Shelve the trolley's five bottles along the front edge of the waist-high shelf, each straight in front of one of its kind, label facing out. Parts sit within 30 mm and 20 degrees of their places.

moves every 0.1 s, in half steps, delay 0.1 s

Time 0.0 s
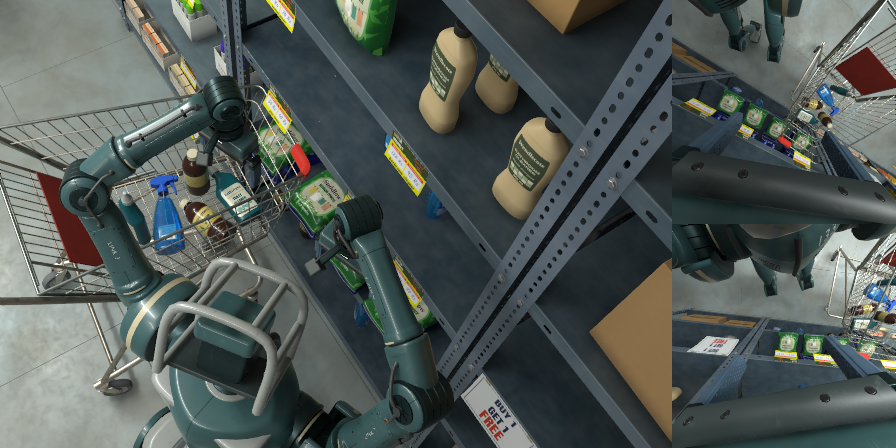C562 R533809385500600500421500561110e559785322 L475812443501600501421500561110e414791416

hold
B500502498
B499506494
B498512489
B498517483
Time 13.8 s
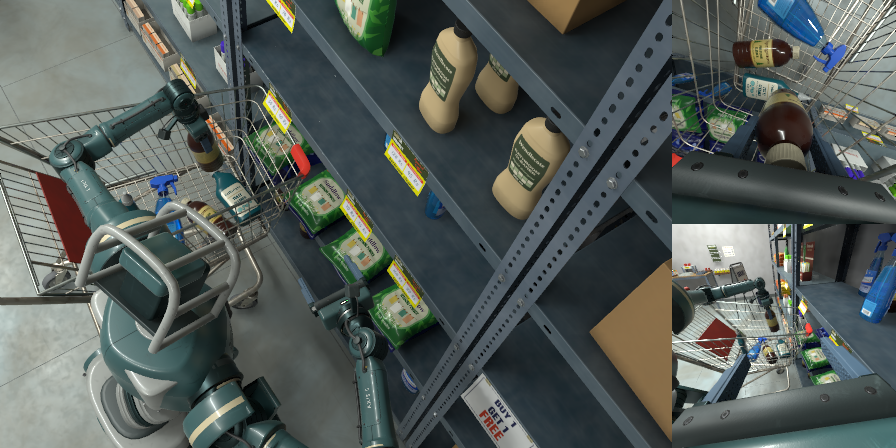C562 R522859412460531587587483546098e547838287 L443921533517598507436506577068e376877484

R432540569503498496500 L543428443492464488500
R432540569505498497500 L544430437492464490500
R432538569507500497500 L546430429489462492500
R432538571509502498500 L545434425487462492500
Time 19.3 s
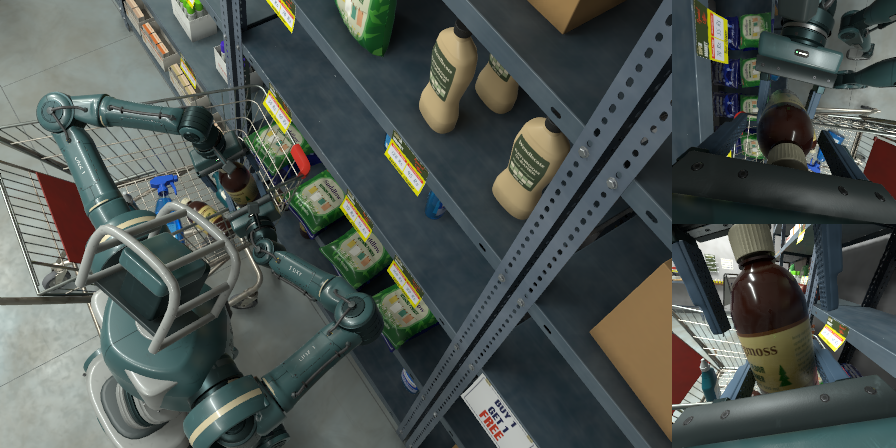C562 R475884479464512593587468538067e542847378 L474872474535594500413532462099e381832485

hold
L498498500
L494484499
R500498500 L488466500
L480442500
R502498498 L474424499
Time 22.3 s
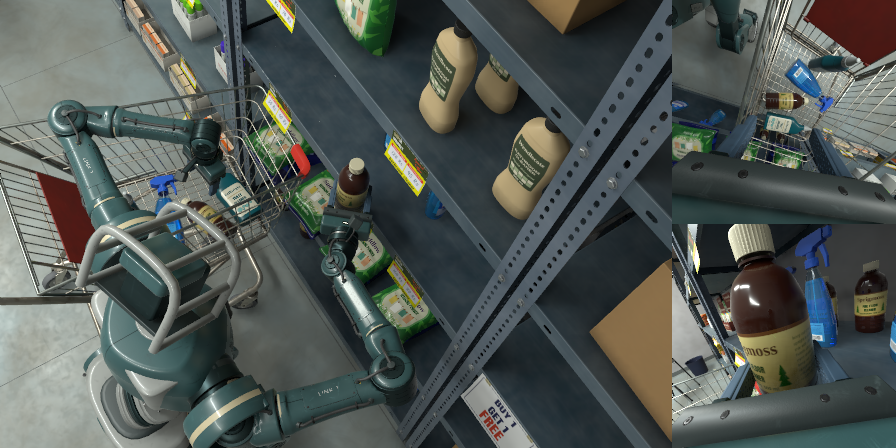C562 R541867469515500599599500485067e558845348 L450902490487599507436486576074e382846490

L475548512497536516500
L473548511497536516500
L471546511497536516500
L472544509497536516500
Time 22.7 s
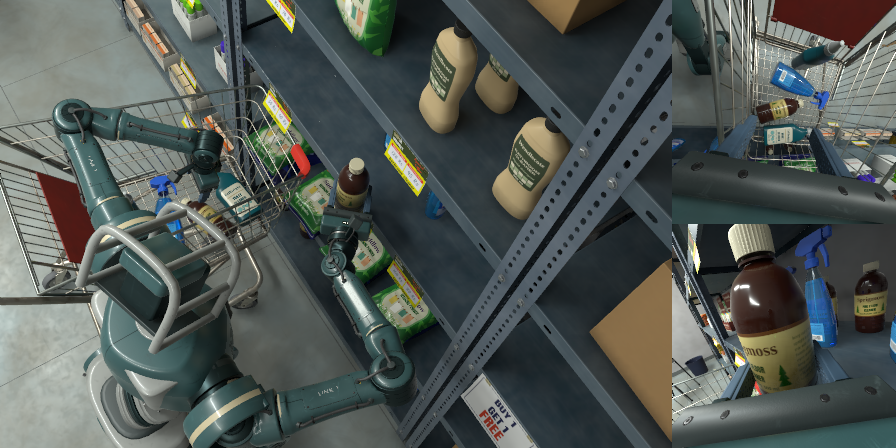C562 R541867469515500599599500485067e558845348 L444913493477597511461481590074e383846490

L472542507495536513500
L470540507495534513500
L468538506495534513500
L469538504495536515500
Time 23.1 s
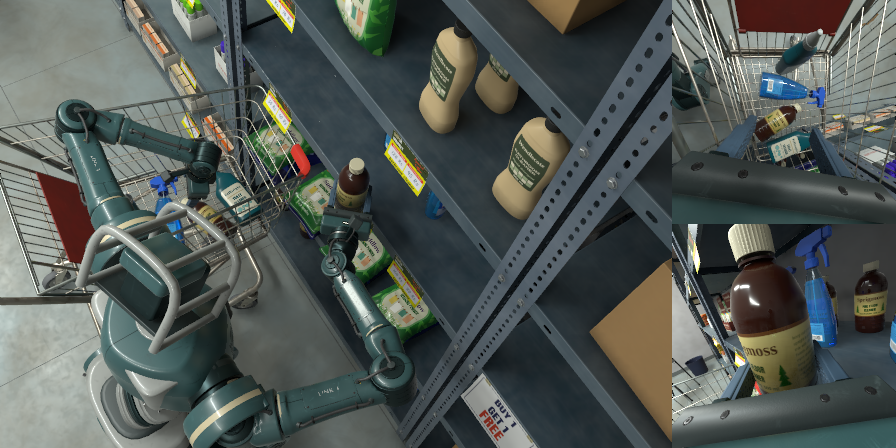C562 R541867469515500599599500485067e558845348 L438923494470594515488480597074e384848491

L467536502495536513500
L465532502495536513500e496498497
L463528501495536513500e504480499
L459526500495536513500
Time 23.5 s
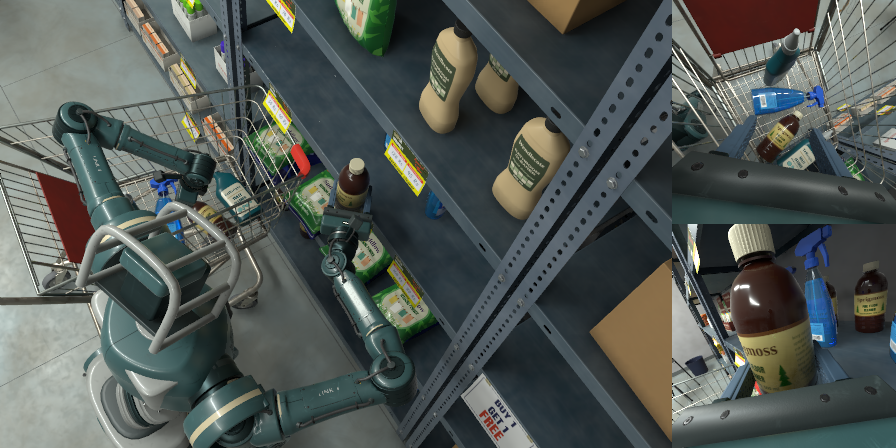C562 R541867469515500599599500485067e558845348 L431931495465591521517484597074e383849491

L458524498494534511500
L454522495494534511500
L452516493494536511500
L449514490494536511500
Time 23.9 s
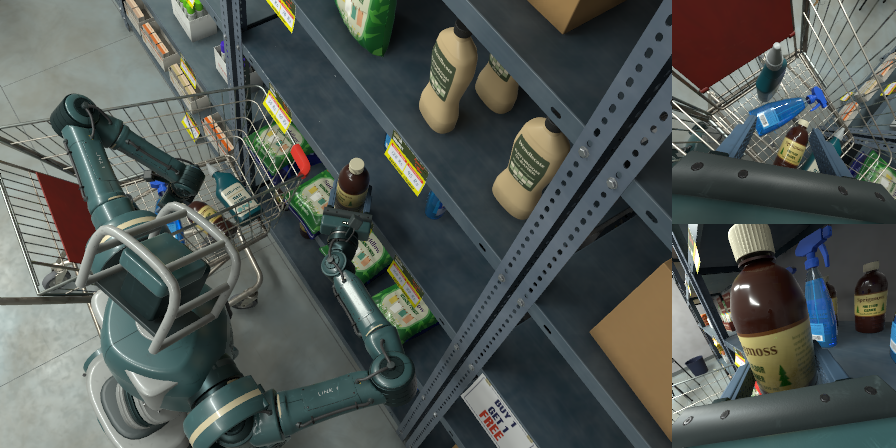C562 R541867469515500599599500485067e558845348 L423936495463588528543490590074e385840490

L445508488494534509500
L444504485494532509500
L446500484497526507500
L448500482497518504500
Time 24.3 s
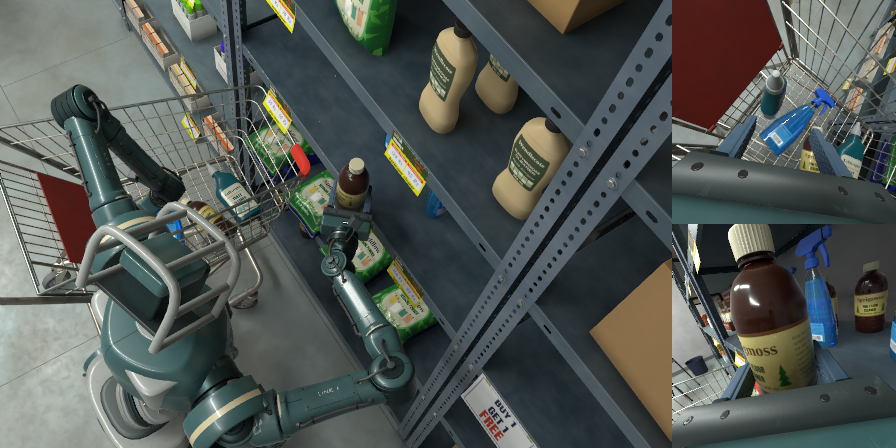C562 R541867469515500599599500485067e558845348 L412939493464587534566498575074e389830488

L460502486
L471506491500502502500
L485506495
hold
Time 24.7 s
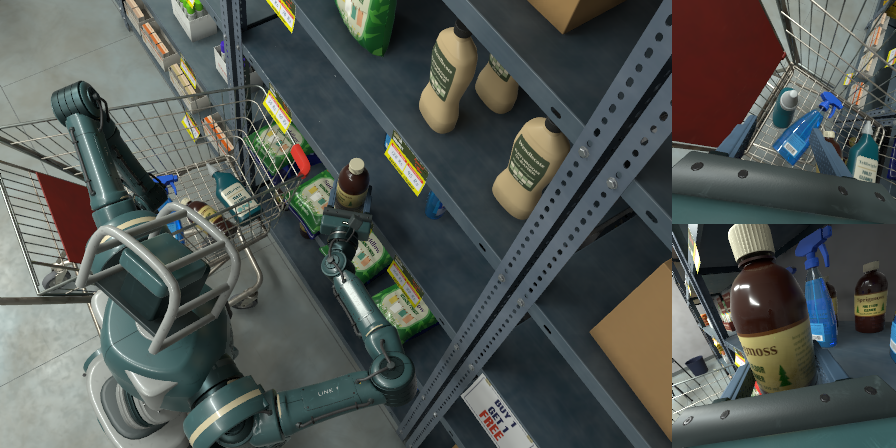C562 R541867469515500599599500485067e558845348 L403940490466587536572500569074e390825487

hold
hold
R513500508
R527504517
R545508529500500498500
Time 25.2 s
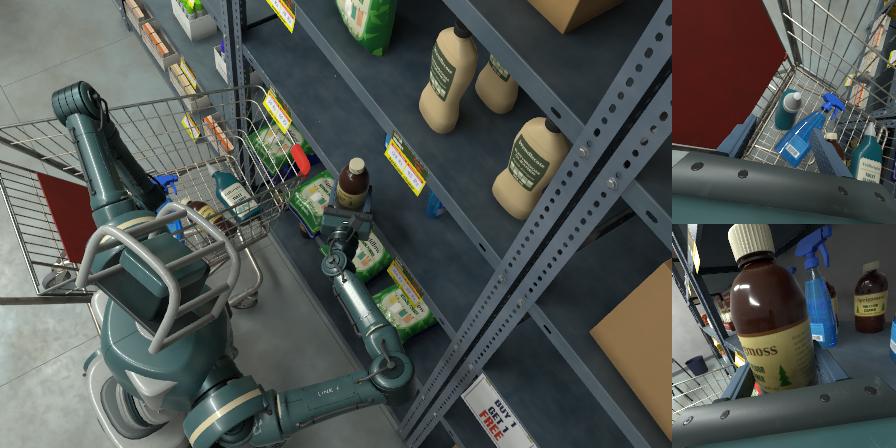C562 R542867470515500599599500485067e558845348 L402940489465586536572500569074e390826487

R558510537
R564510540
R564506540502500500500
R558504537
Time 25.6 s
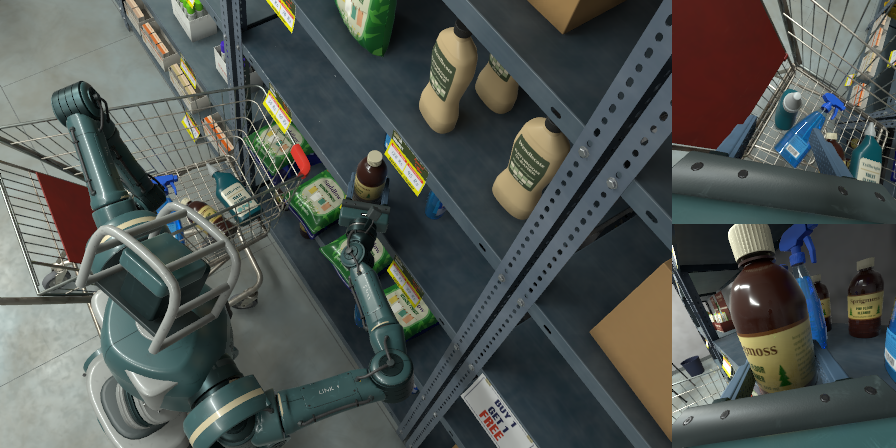C562 R554870477515500599599499485067e557852351 L402940490465586536572500569074e390826487

R547508531
R533516520
R518522512
R509522504
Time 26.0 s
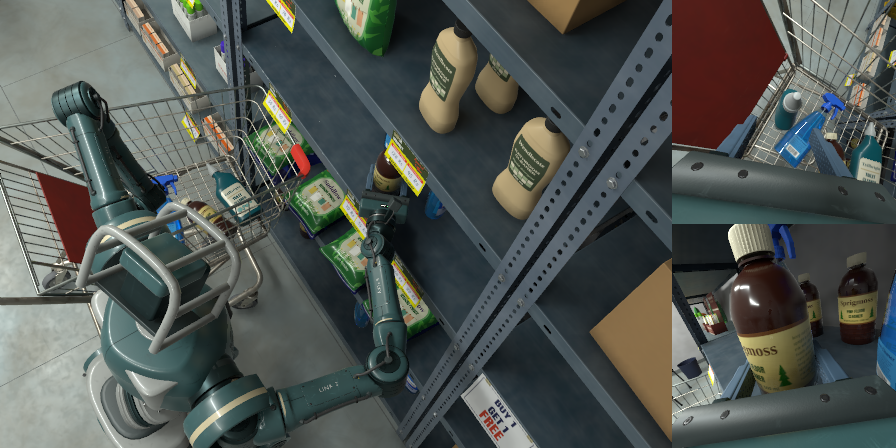C562 R565872484515500599599499485067e556860356 L402940490465586536572500569074e390826487

R502514502
R500510500
hold
hold
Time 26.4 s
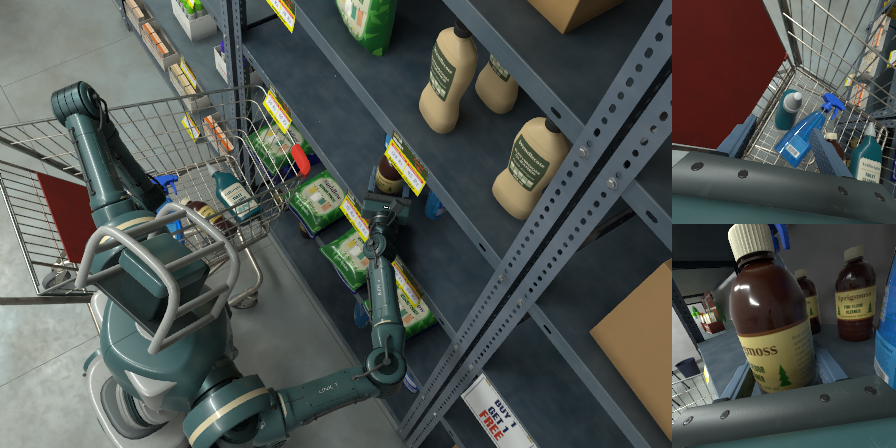C562 R566875485516500599599499484067e555864356 L402940489465586536572500569074e390826487

R500512500500500500525
hold
R498506500
hold
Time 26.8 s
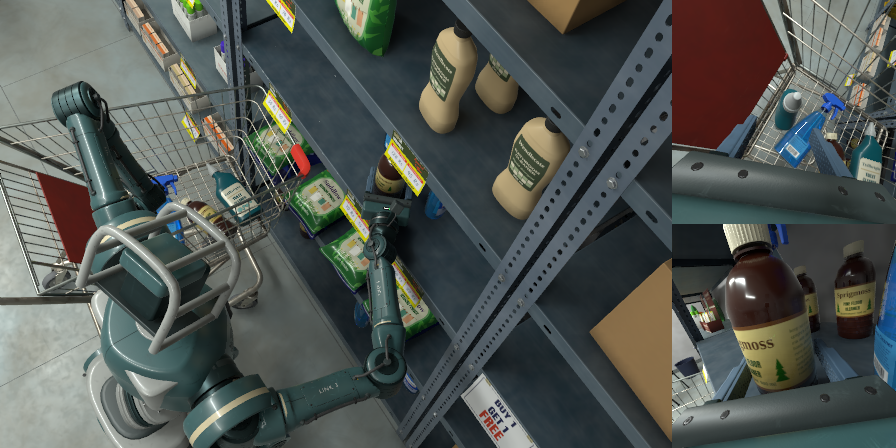C562 R566876485516500599599499484085e555865356 L402940490465586536572500569074e390826487

R498500500
hold
R498500498 L500502500
R497500485 L499514506
R496500469 L497530514
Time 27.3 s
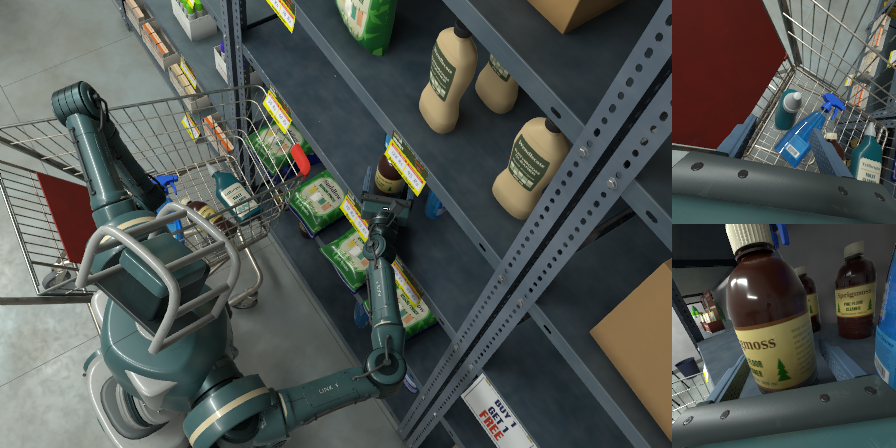C562 R566876484516500599599499484092e555865356 L402940489465586536572500569074e390826487

R494500444 L494552523500502500500
R488500424 L489566528
R478502410e520478416 L483570527
R465506406e516478417 L481564525e480558506
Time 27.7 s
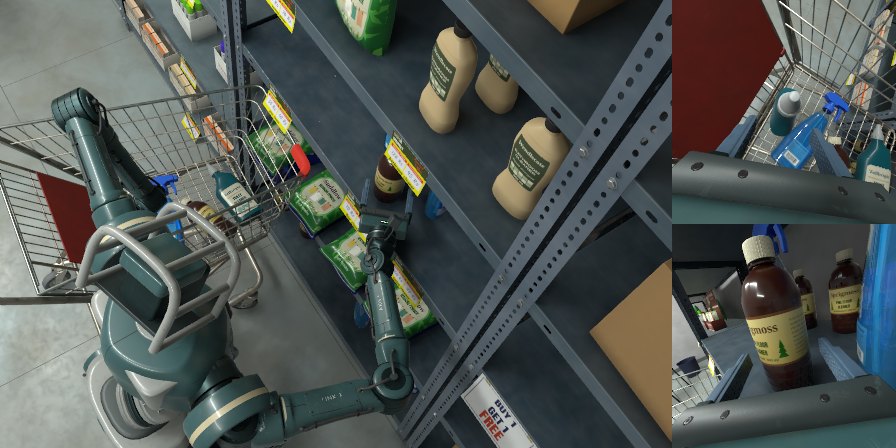C562 R564876473516499599599499484092e559862346 L401950494465586536572500569074e387836490

R447514413e509488429 L479554523500502498500e487544502
R433532424e504504448 L485542517
R429540434 L490524512
R431554436 L493518507500500500460
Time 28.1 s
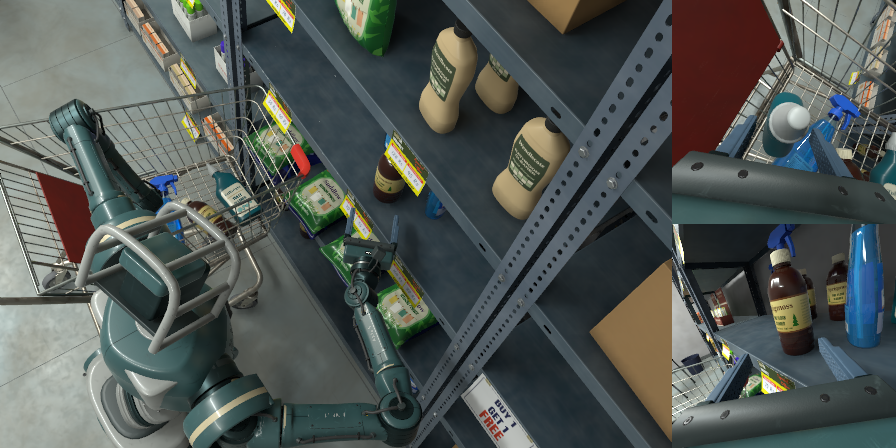C562 R553879455516499599599499484092e561859331 L397962499466587537573500569074e383847490

R436562439 L497510504500500500460
R440566440 L499504504500500500460
R446572441500500502500e493546472 L500502500500500500468
R452576442
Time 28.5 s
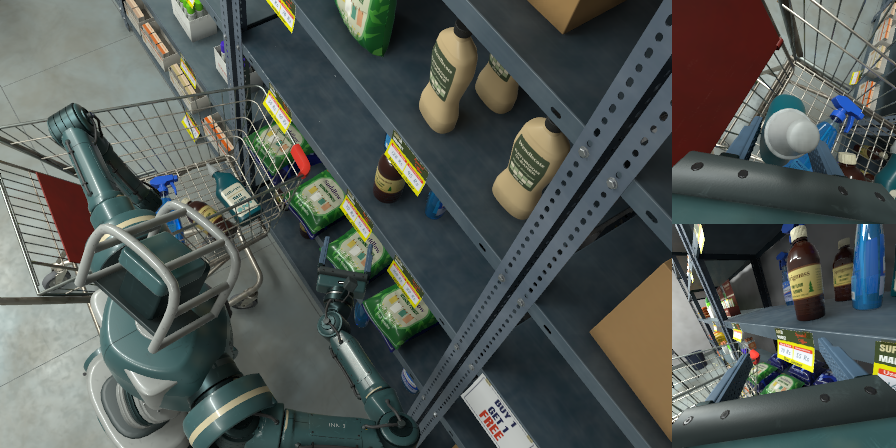C562 R539892442516499599599499484092e560868323 L396965500466587536573500569055e382850490

R457576447 L500500500
R464572453
R473564462
R481552472
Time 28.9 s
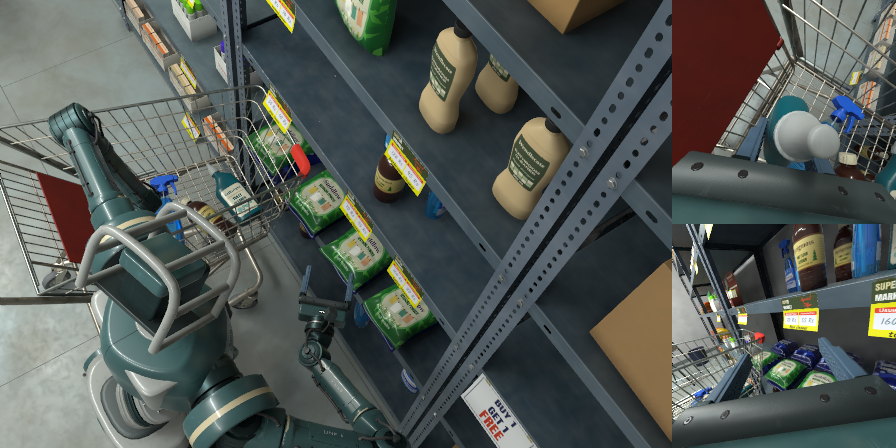C562 R530908430516500599599500484092e557879317 L396965500466587536573500569045e382849490

R489538482
R494528487e496508497
R497514493
R498504500
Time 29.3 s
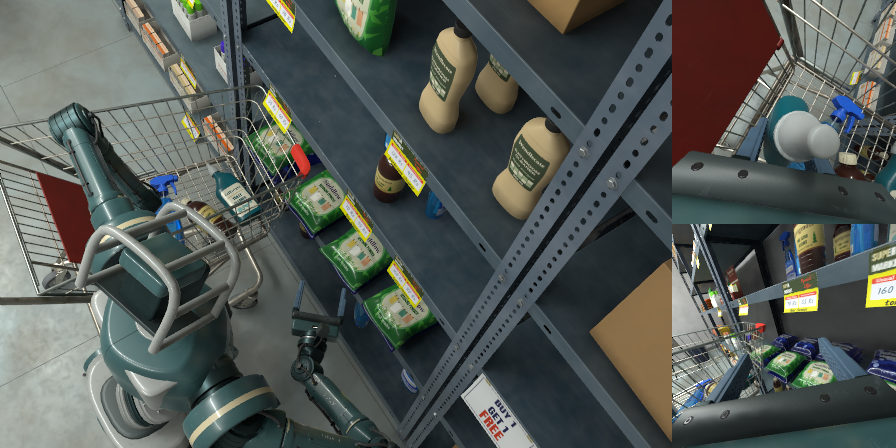C562 R527917426516500599599500484092e555884315 L396965500466587536573500569045e382849490

hold
hold
R493488507498496502518 L500484500
R485472514495492503500 L500466502
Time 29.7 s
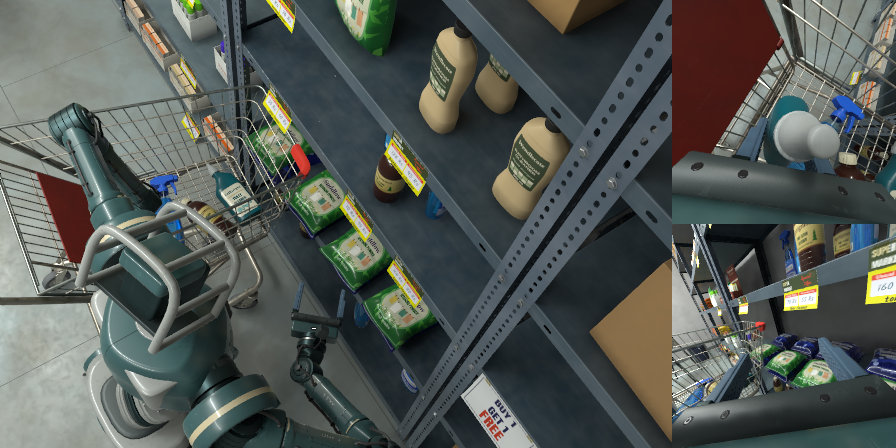C562 R527917426516500599599500484092e555884315 L396965500466587536573500569045e382849490

R475450524495486503500 L501436504505502505500
R465432532498480502500 L509412508511508508500
R456416537498474500500 L522400523516516513500
R450408537498470498500e518432536 L538402536517522517500
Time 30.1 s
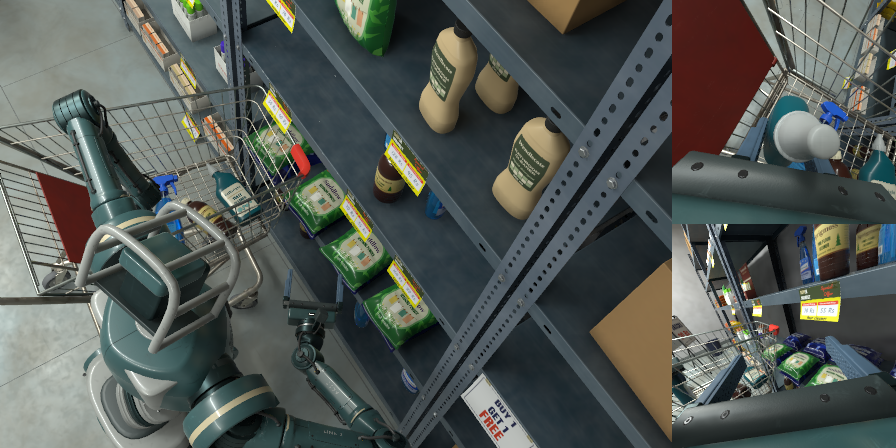C562 R521905431504503600600501496110e558878318 L397950501465584542576499565045e387837490

R451404535501468494500e516424536 L559416546515524519500
R451406534501466492500 L574432551511526516500
R449402531501464492500 L588444551506528513500
R448400527503464493500 L593450546500530510500
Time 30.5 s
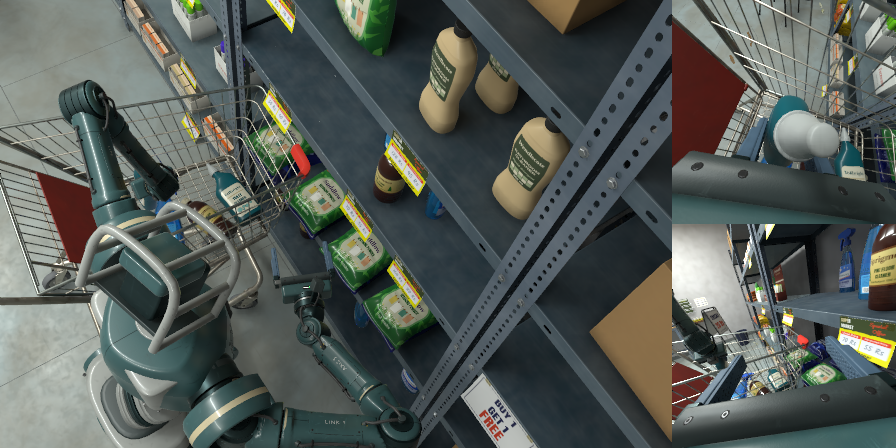C562 R510885439480503598598497520110e561863325 L410934511463574556586504551045e393827489

R449400525503464493500 L599452537495530507500
R449402523502466490500 L601452527489530504500
R449408521501468492500 L601448513486530499500
R452416517501470494500 L600442500485532495500
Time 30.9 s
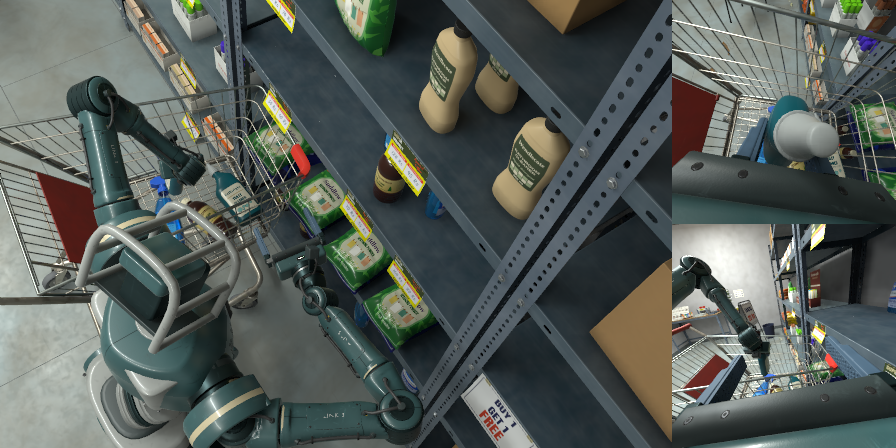C562 R499864445456504590589490545110e561851331 L431923518472576558595511531045e399823489

R458432517499474496500 L592434487485532493500
R464448516499478496500 L586428475483532491500
R473466515500484498500 L578424464484532487500
R482482511500492500500 L571422456486532485500
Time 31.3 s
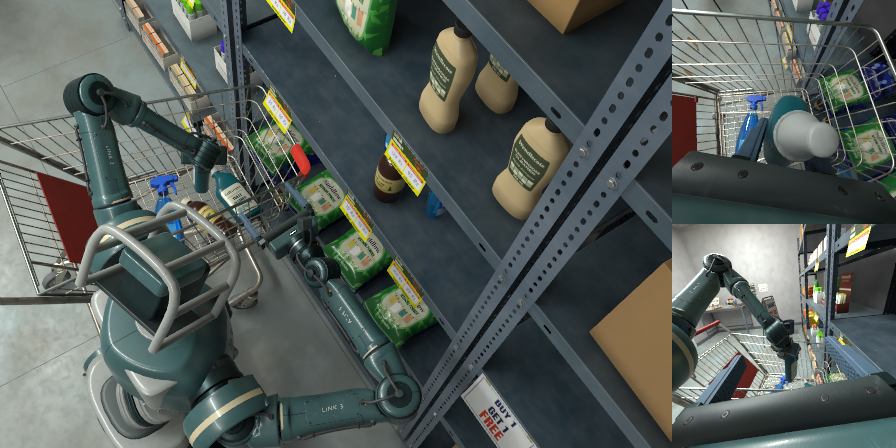C562 R490851448440507580579488560110e560847338 L450909514490584553599508506045e400814484

R489492506 L562418451490532486500
R496498501500498500500 L555416445492532488500e465472461
L550414440494532487500e460480462
L544414437496534487500e458488464
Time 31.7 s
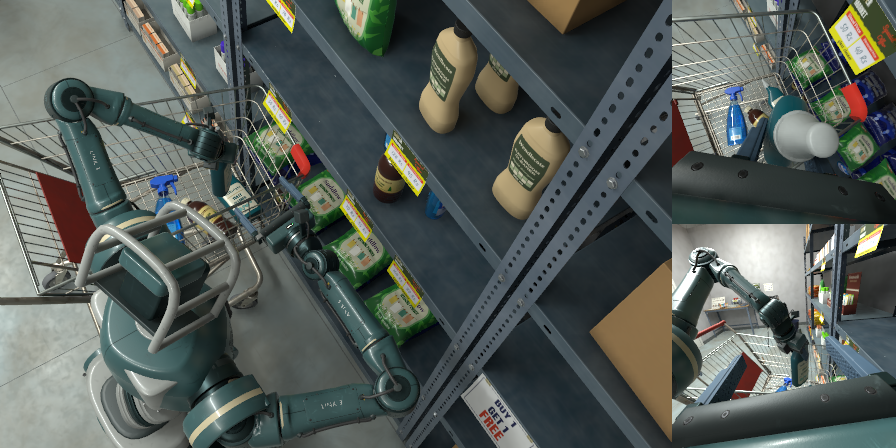C562 R488849450438507578577488562110e559848342 L463892503509588546598499482045e393808476

L539412436498534487500e455496467
L533412435500534490500e458502472
L531410435502534488500e460506474
L527408434504536489500e464508477
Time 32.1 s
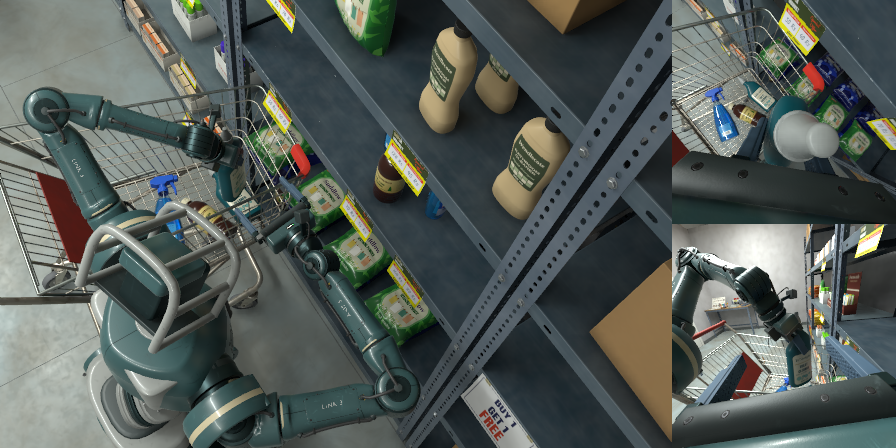C562 R488849450438507578577488562110e559848342 L470873489527588540590491458045e384806469

L523410433508536491500e471510482
L518414436510536492500e476508485
L515422444510534492500e479510490
L513428454509532494500e485506493
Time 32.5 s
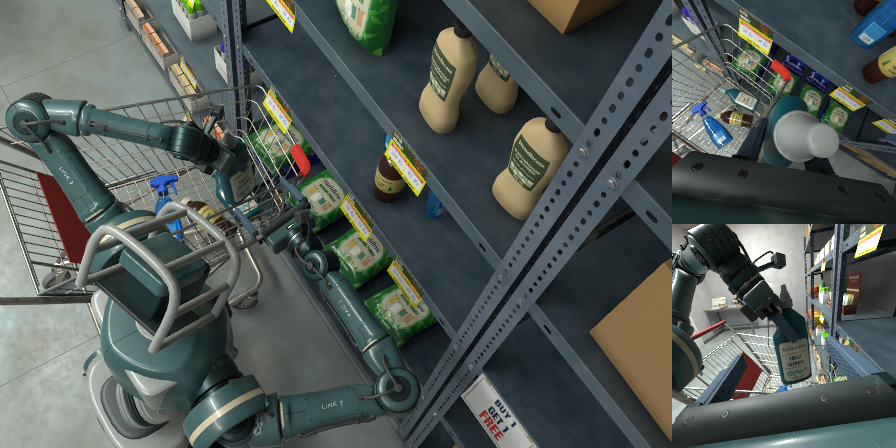C562 R489849450438507578577488562110e559848342 L474855475542583536575490435045e377807465

L509442465509526496500
L507452473509520498500
L503462482505510497500
L502470488502504498500
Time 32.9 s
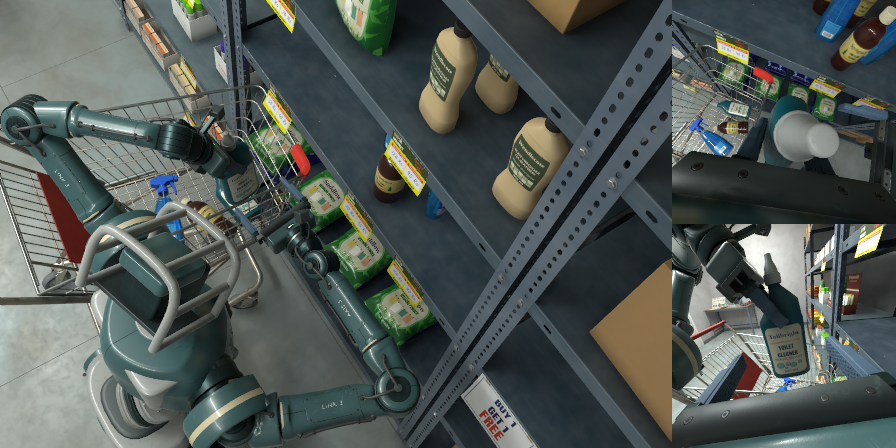C562 R488849450438507578577488562110e559848342 L476844467550580533562493422045e375808464

L501482494
hold
hold
hold
hold
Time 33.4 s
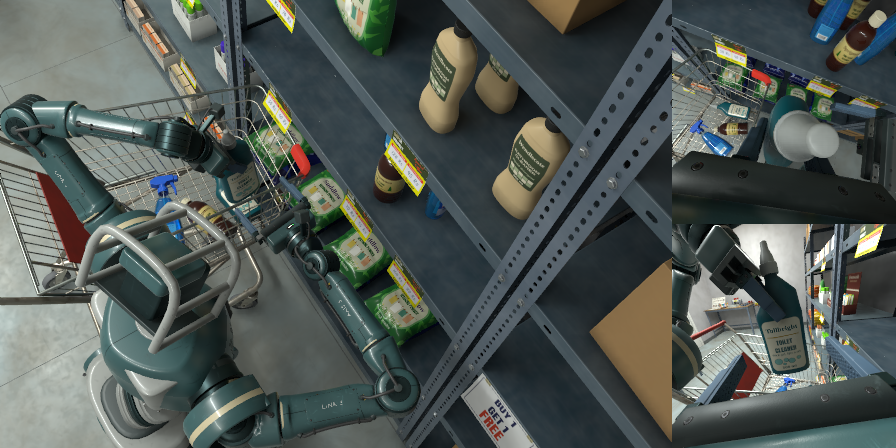C562 R489849450438507578577488562110e559848342 L476841466550580533562493422045e375807463

R490502510 L500498498500500498500
R480504521500502502500
R465506536497502504500 L498496500
R457508547
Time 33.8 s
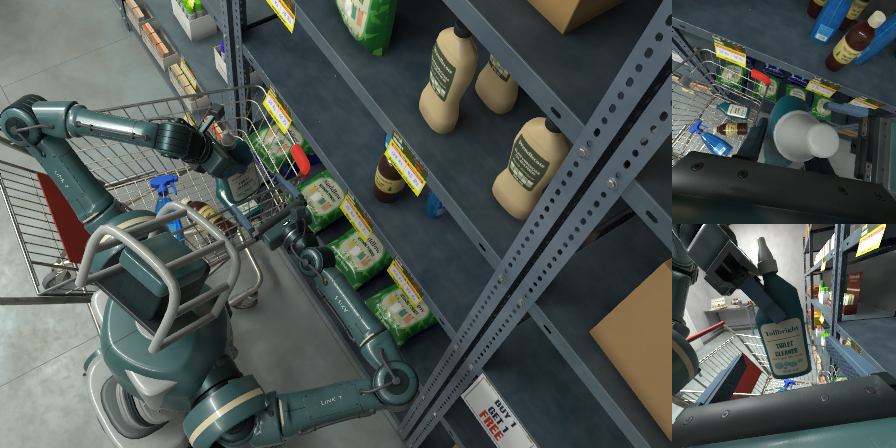C562 R486850453439507579578489562110e559847344 L476841466550580533562493422045e375807463

R454508550
R458506549
R466502542
R473502534
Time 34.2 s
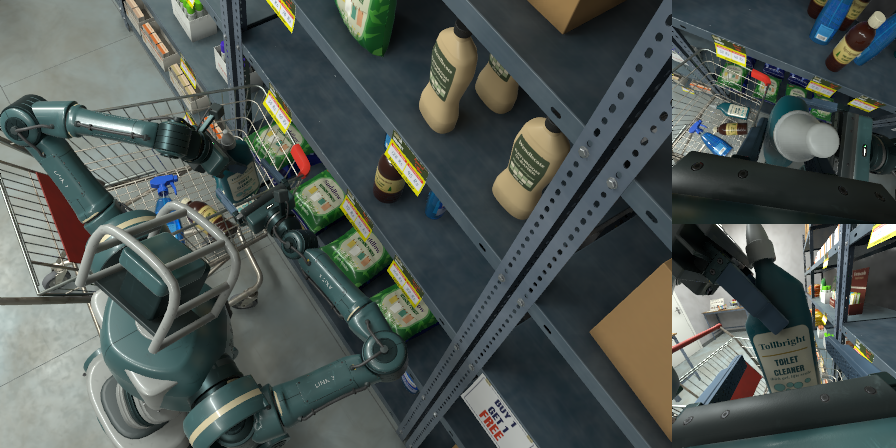C562 R476851464438507578578490562110e554843358 L476841466550580533562493422045e375807463

R481502523
R489502514500500500460
R495500507
R495500503
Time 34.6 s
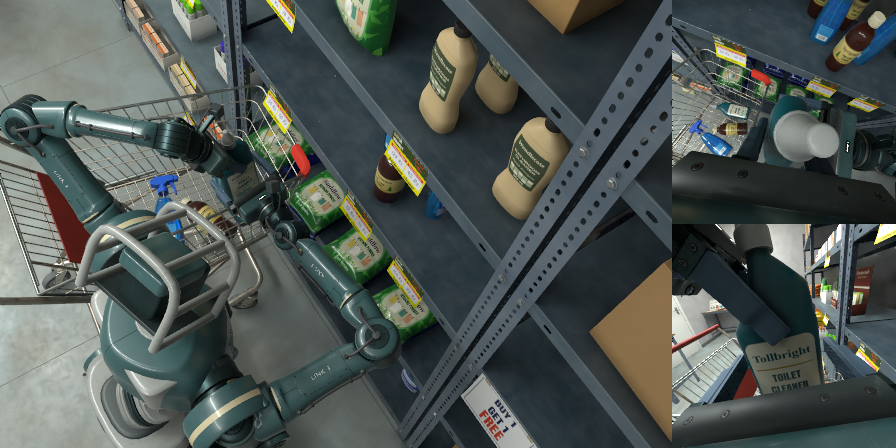C562 R473852468438507578578490562099e550842364 L476841466550580533562493422045e375807463

hold
hold
hold
hold
L502500500500500500528
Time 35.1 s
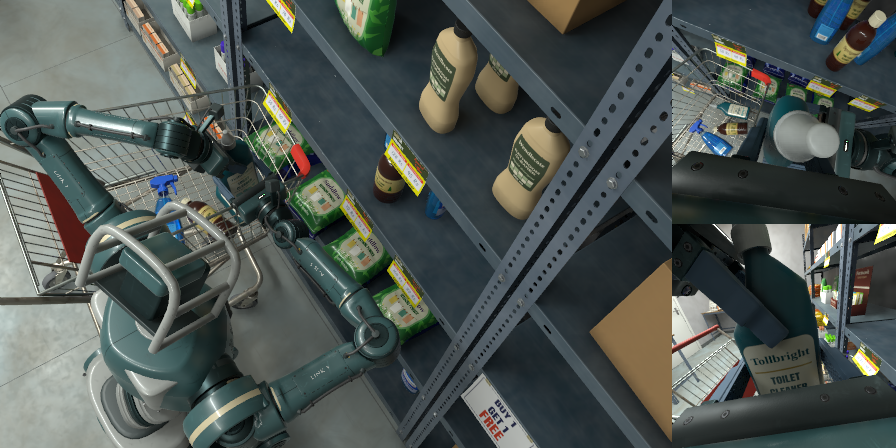C562 R473852469439507579578490562085e550842365 L476841466550580533562493422045e375807463

hold
hold
hold
R502494500
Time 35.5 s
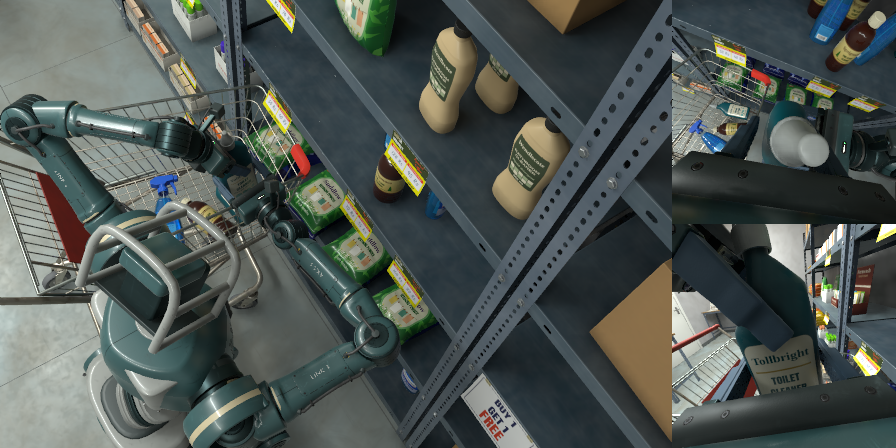C562 R472852468438507578578490562083e550842365 L476841466550580533562493422071e376807463

hold
L494494497
L487482492
L478464486
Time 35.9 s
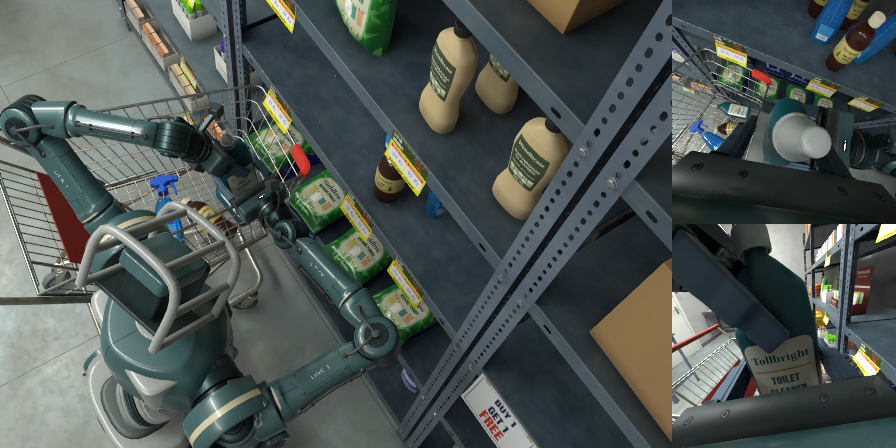C562 R473852469438507578578490562083e550842365 L475840466550580533562493422073e375807463

L468446478
L464442475
L467450480e484500479
R505498497500504500500 L473472491495496503520
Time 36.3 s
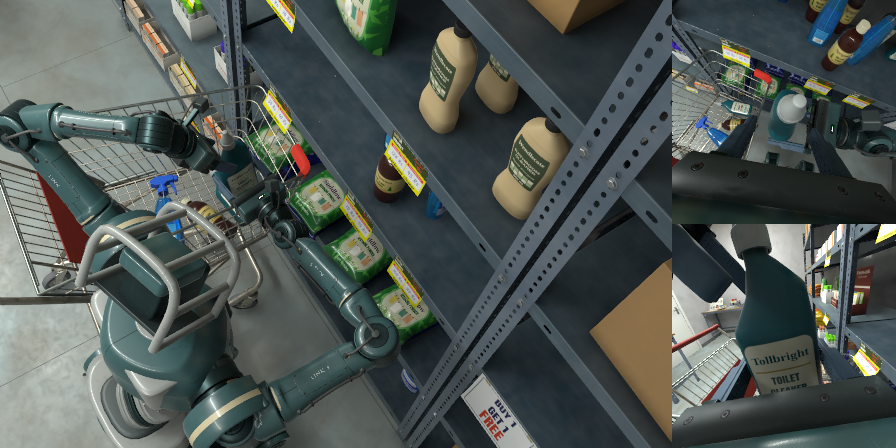C562 R473852468438507578578490562083e550842365 L468830462550580533562493422073e372808460

R513500494502508502500 L477500504488490508500
R530500489504516503500 L478530520483482513500
R550502485504524503500 L475556536481476515500
R567498480504530501500 L471572543481472515500
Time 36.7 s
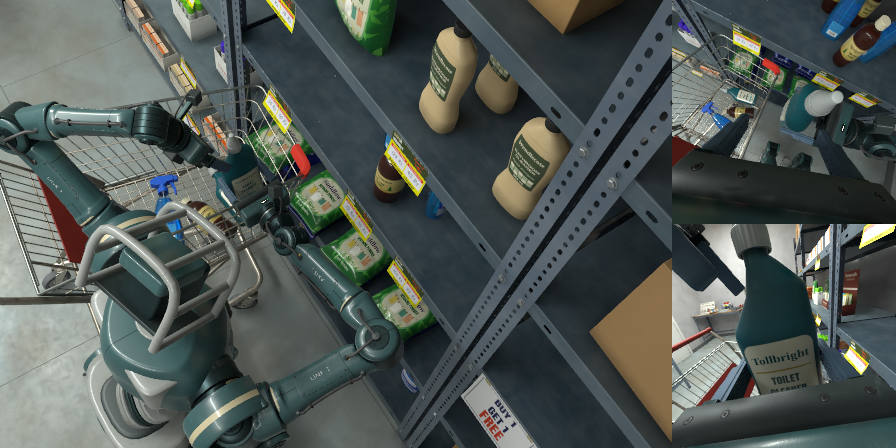C562 R477852467445505584583491555083e551839362 L463832464542586529570491429093e370809459

R580500474504534501500 L468584549481470513500
R591500472506536503500 L470592551484468509500e489538526
R599502470506538503500 L472596552484466507500
R604502467504538503500 L474596550487464506500
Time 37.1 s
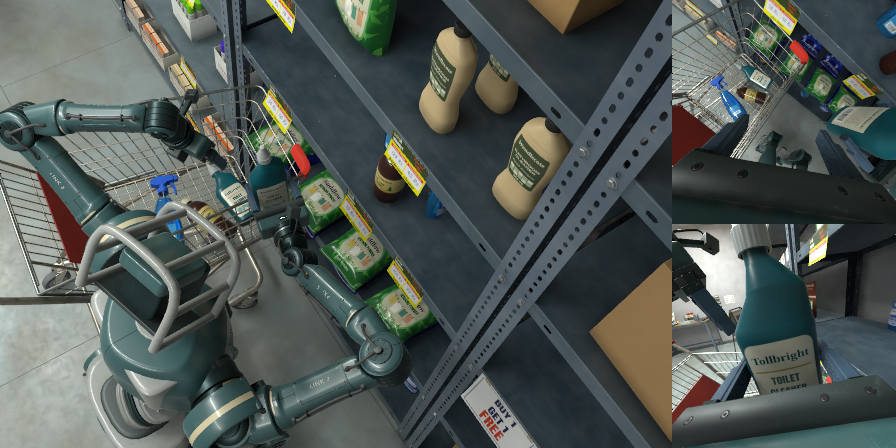C562 R495853461468501595594491532083e552829352 L457851475528593525584488448093e369816465

R604502465504538503500e506482444 L475598548487464504500
R607502461506538503500e506488444 L477600547489464504500
R608504457506538503500 L480600543489464502500
R609504453504538503500 L482600541490462500500e497508504
